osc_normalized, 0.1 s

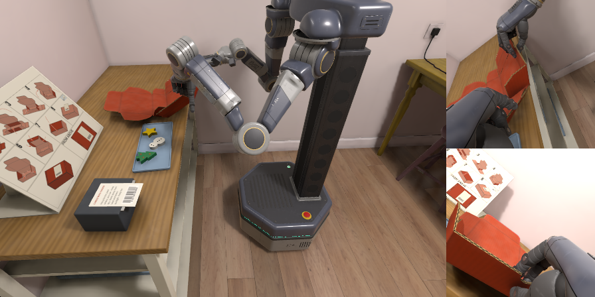R 463 -126 867, 52 4 -85, 85 10 52, 0, tips 14 39 124, 25 50 124, 4 52 124, -10 43 56, -22 42 51. L 459 122 894, 0 0 -100, -21 98 0, 72, tips 15 12 123, 15 -105 124, 7 -44 74, -10 -40 66, -21 -39 59. Base. Camera 364 918 1310, -2 -78 -63, -100 4 -2

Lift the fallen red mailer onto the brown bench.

[-0.033, -0.001, -0.060, -0.003, 0.020, -0.001, 1.00, 0.000, 0.000, 0.000, 0.000, 0.000, 0.000, 0.000, 0.000, 0.000, 0.000, 0.000, 0.000, 0.000, 0.000, 0.000, 0.050, -0.073, 0.043, 0.000, 0.002, 0.012, -0.50, 0.000, 0.000, 0.000, 0.000, 0.000, 0.000, 0.000, 0.000, 0.000, 0.000, 0.000, 0.000, 0.000, 0.000, 0.000, 0.000, 0.000, 0.000]
